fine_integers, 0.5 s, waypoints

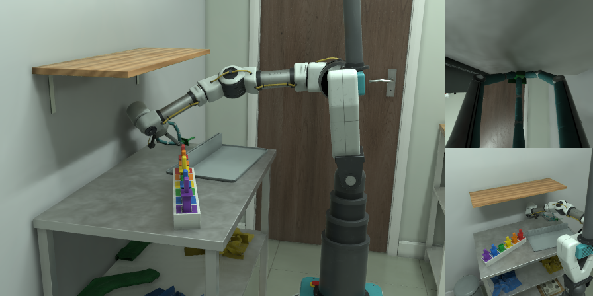R 692 -321 22, -29 -78 -55, 75 -54 37, 12, tips 0 -13 199, 14 13 200, -3 2 196. Base. Camera 93 1641 567, 20 -94 -27, -98 -21 1
69191,-32123,2173,21225,8408,-8225,1153,0,-1333,19908,1441,1296,19957,-337,170,19558,0,0,0

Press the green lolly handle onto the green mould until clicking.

69291,-31711,5938,21230,8410,-8222,0,0,-129,19473,72,-433,19263,163,-30,19357,-11,-17,0
